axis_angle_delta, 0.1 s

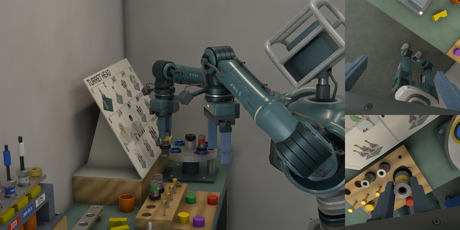R 506 -171 1192, 0 0 -100, -34 -94 0, 25. L 280 320 1293, -1 0 -100, 34 -94 0, 110. Base. Camera 152 1551 1670, 18 -96 -23, -98 -18 -1

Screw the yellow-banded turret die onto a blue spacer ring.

right position: -0.2 -5.4 1.0; rotation: -0.01 0.00 1.00 9.1; gripper: 1.5
left position: 0.0 0.0 0.0; rotation: 0.93 -0.37 -0.04 0.1
base: 0.0 0.0 0.0
